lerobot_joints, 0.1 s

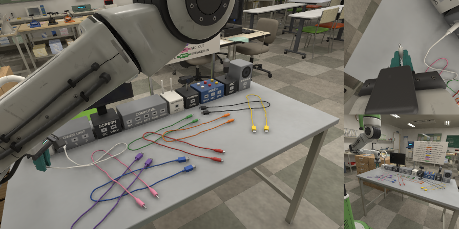R joints -91 64 100 90 -53 -74 -57, 708 325 888, 13 17 -98, 78 -62 0, 12. Torso joints 552. Base. Camera 41 173 1371, 76 -37 -53, -48 -88 -7
{"j1.pos": -91.2, "j2.pos": 64.4, "j3.pos": 99.8, "j4.pos": 89.7, "j5.pos": -53.5, "j6.pos": -74.1, "j7.pos": -56.5, "grip.pos": 12, "t1.pos": 551.7, "forward.pos": 0.0, "left.pos": 0.0, "turn_left.pos": 0.0}

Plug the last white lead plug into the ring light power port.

{"j1.pos": -87.7, "j2.pos": 66.0, "j3.pos": 99.6, "j4.pos": 83.2, "j5.pos": -58.9, "j6.pos": -68.6, "j7.pos": -37.5, "grip.pos": 0, "t1.pos": 551.3, "forward.pos": 0.1, "left.pos": 0.0, "turn_left.pos": 0.0}
